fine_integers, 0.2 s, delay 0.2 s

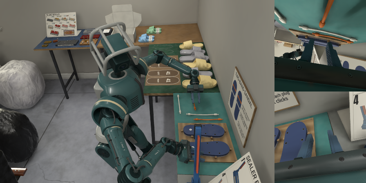R 503 -172 99, 90 15 -41, 17 -99 0, 36. L 446 316 63, 16 -81 -56, 98 20 0, 30. Base. Camera 461 -937 1088, -27 76 -60, 96 27 -9
50305,-17217,9863,-25559,-2107,-16494,3626,44564,31582,6264,14407,17639,-7613,3029,0,0,0

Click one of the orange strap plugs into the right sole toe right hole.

50304,-17221,9857,-25560,-2110,-16484,3626,44164,31595,4401,14418,17638,-7606,3029,-8,4,0
